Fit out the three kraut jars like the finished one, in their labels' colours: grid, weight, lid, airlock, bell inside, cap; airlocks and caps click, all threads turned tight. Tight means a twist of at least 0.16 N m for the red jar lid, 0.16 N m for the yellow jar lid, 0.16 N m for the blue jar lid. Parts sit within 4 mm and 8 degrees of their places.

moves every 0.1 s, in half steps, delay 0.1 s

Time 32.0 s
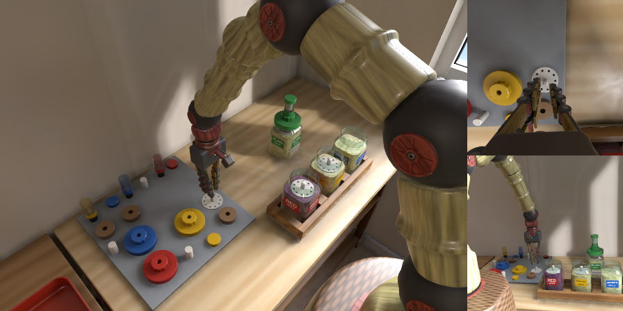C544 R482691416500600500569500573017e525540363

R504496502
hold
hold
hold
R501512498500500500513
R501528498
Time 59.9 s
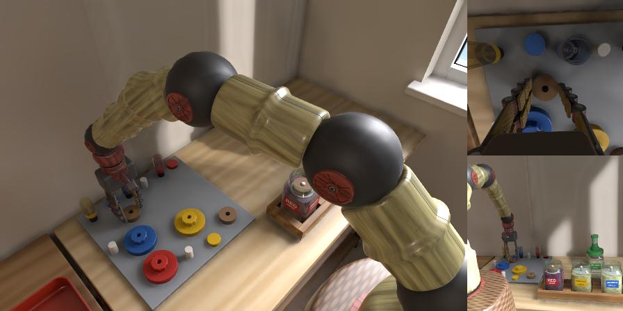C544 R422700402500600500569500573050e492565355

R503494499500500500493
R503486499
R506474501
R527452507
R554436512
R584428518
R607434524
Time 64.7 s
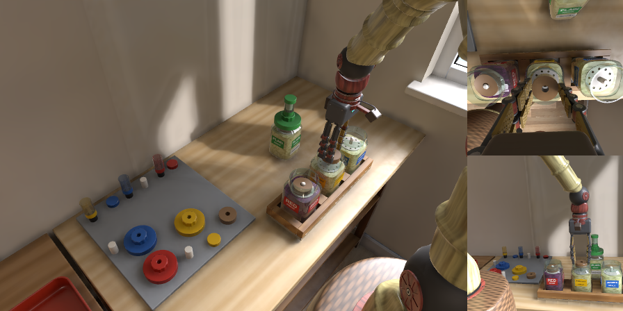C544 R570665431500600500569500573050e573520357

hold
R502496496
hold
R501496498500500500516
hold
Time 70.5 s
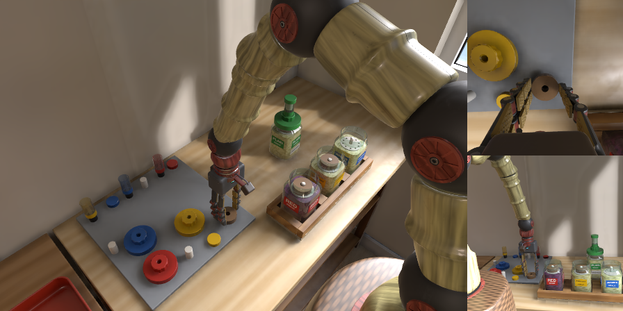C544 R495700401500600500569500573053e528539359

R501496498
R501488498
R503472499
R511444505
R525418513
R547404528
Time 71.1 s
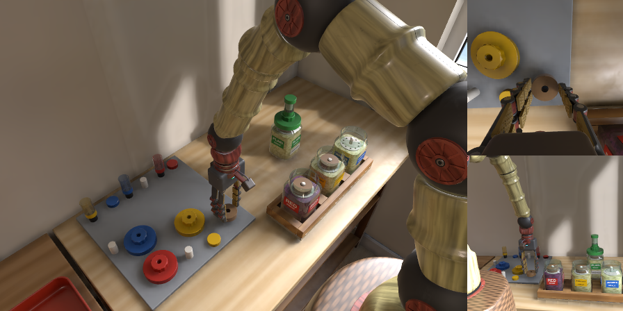C544 R496694402500600500569500573052e531535357

R568404540
R585414551
R593424557
R600436562
R603444563
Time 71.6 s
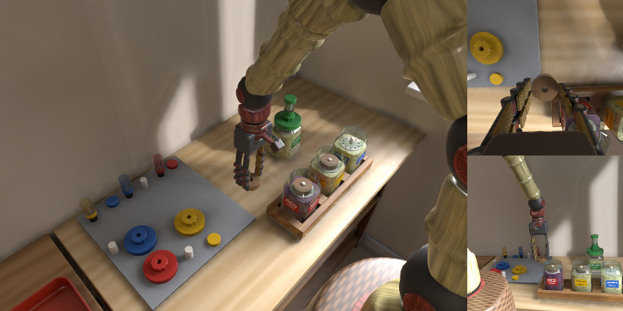C544 R516669415499600500569501573052e550521352

R605454564
R608460563
R610466564
R609470566
R611476567
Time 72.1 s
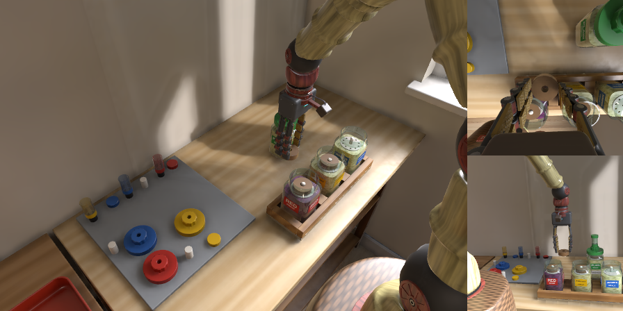C544 R542659431499600499569501573052e561519355

R611480567
R611488567
R611494567
R606502562
R594508555
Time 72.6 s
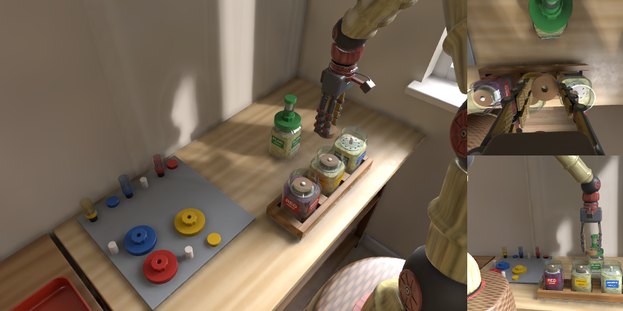C544 R575655451499600499569501573052e576525368

R568508540
R541504522
R518500508
hold
hold
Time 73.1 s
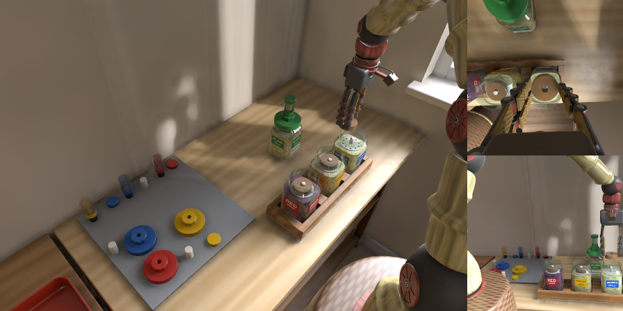C544 R588658459500600500569500573052e581529372

hold
hold
hold
R500496496
hold
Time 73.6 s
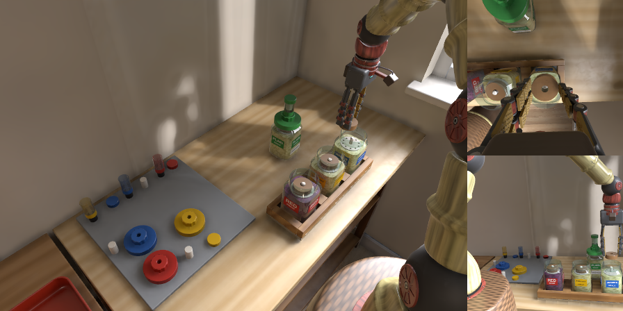C544 R588658459500600500569500573052e581529372

hold
R500494496
hold
hold
R507500490502500501508
R516504483
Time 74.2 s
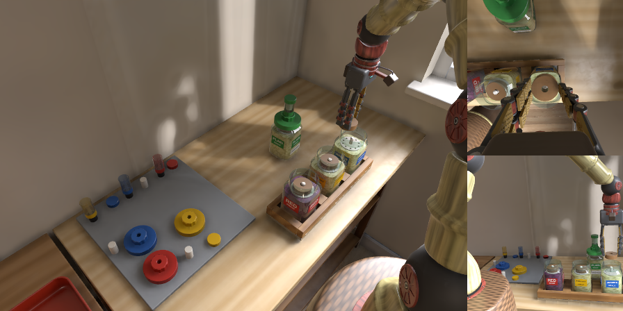C544 R588657459500600500569500573052e581529372

R524508475
R524512473
R515524480
R505530493
R501522498498500499500
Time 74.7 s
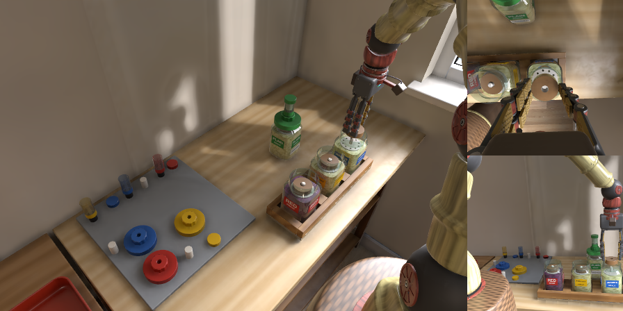C544 R593663454500600501569500573053e583529371

hold
hold
hold
R502496496500500500514
hold
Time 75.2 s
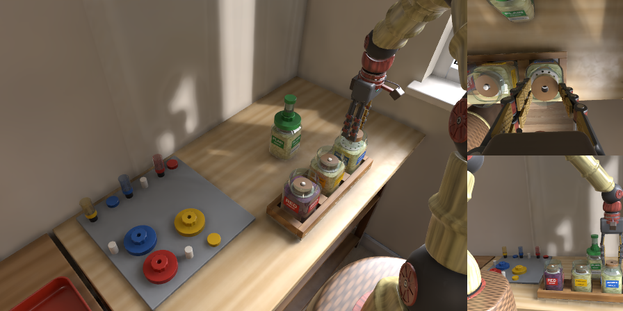C544 R592665454500600500569500573053e583530372

R499496497
hold
hold
hold
hold
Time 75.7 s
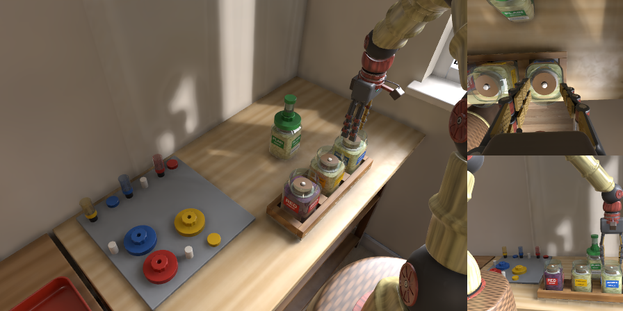C544 R592665454500600500569500573065e583530372

hold
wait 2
R500488496502500501497
R498480495
R483466484
R462458471
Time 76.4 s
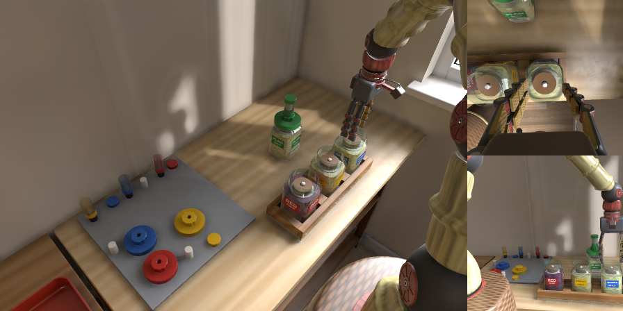C544 R592663454500600500569500573067e583529371

R432462451
R408476435
R396490428
R394496427
R394504427
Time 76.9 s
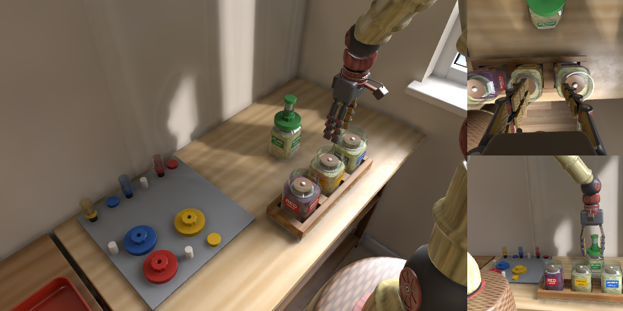C544 R573656441500600501569499573064e574520359

R396506428
R394510427
R395512425
R394512427
R394514427
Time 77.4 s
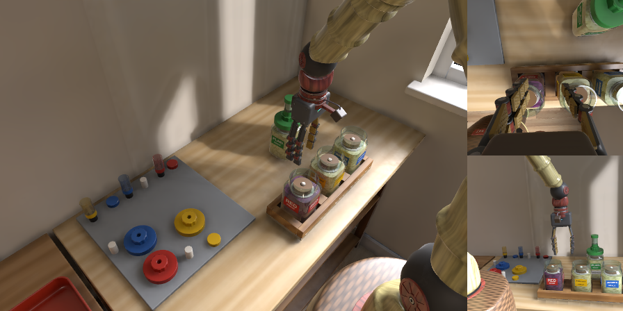C544 R541660420501600501569499573064e560515347

R395518425
R395520425
R394520427
R395520429
R396522428
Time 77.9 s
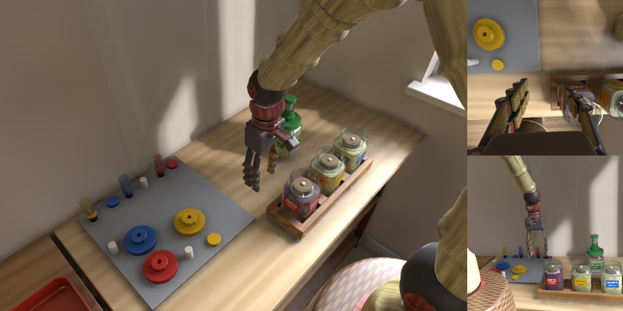C544 R513665400501600501569499573064e547516341

R396524428
R396526428
R395526429
R397528430
R397532430
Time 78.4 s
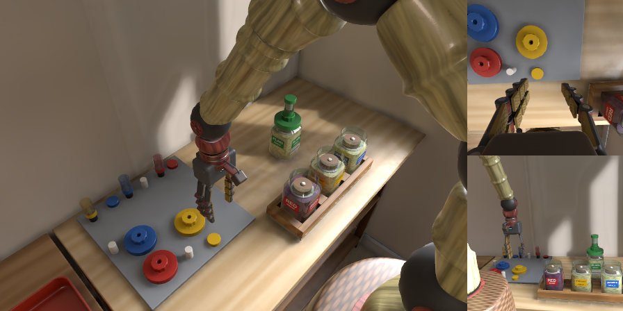C544 R487672383501600501569499573064e534520337

R399534431
R401538432
R409542438
R420542447
R448536465
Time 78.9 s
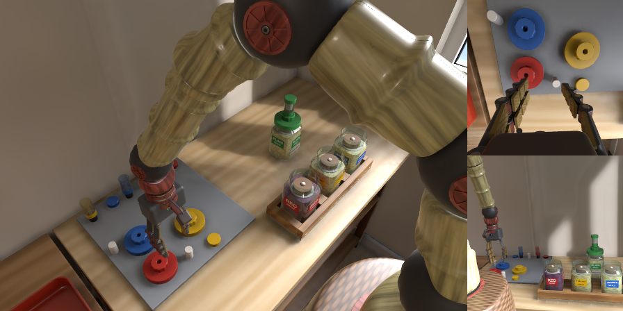C544 R458683363501600501569499573064e512531332

R473526482
R492514494
R500502500499502502500
hold
hold
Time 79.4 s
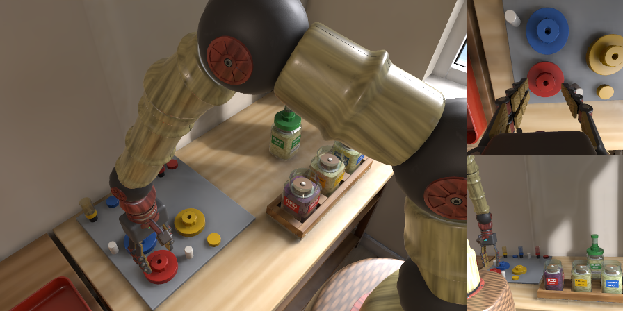C544 R452689359500600501569500572064e509534332

hold
hold
hold
R504498502
hold
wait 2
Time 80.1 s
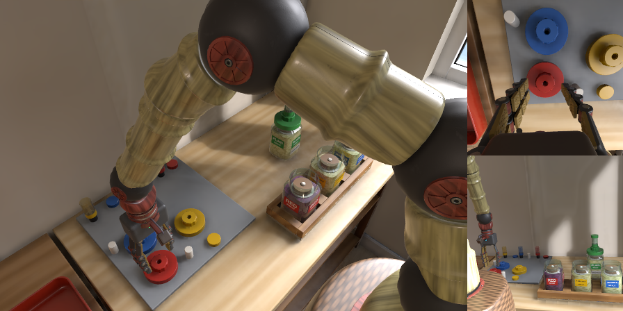C544 R452689360500600500569500572064e509535332

R502512501
R503528503
R503538503
R501536503
R503520499
R503502499
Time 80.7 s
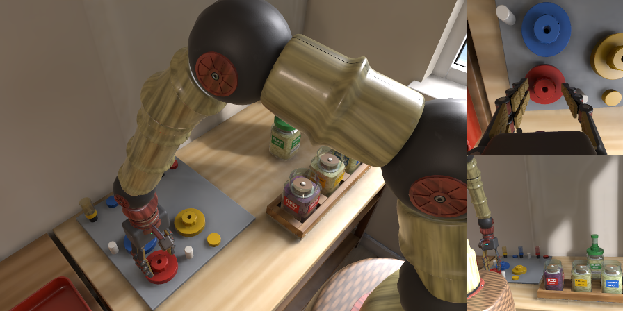C544 R452698360500600500569500572064e505541334

hold
R504496500
hold
hold
R502498501500498500467
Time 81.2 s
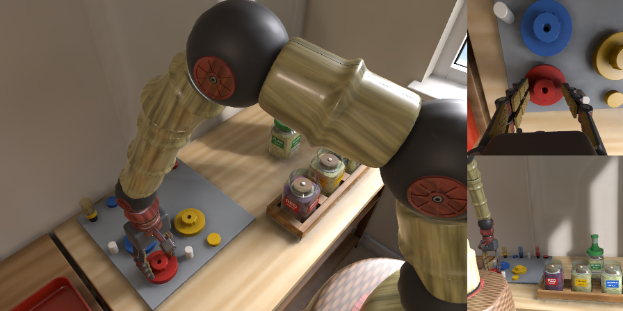C544 R452698360500600500569500572064e505540334

hold
hold
hold
hold
hold
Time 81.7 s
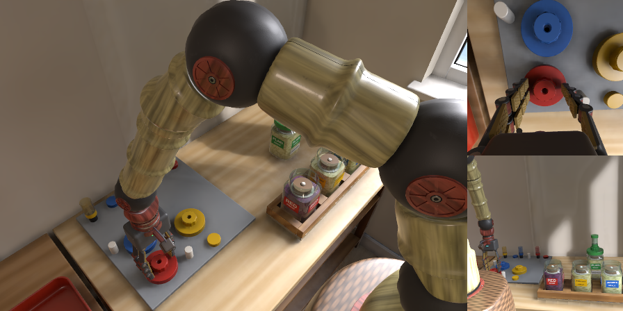C544 R452698360500600500569500573062e505541334

hold
hold
hold
hold
R503490499
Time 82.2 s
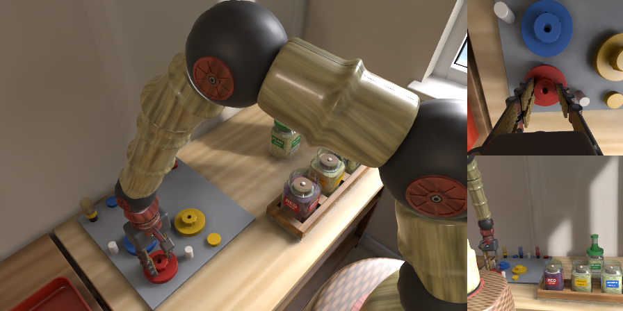C544 R452698360500600500569500573042e505541334

R503482499
R509458504
R520426509
R545404517
R574402529
